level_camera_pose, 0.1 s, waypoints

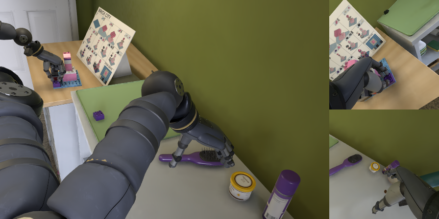R 114 441 465, 0 100 0, 96 0 28, 96, tips 15 -12 123, 21 106 124, 4 106 125, -13 107 122, -28 104 102. L -447 646 1155, 0 100 0, -94 -1 -35, 12, tips 15 -34 124, 24 -61 125, 6 -61 125, -10 -40 66, -22 -39 60. Base. Camera 1492, 5 56 83, 100 -9 0
R528610366500600500596500528096t500500500i500500500m500500500r500500500l500500500 L388661539500600500406499465012t500500500i500500500m500500500r500500500l500500500 B500500500

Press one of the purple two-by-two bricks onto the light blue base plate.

L388661539500600500408499461013
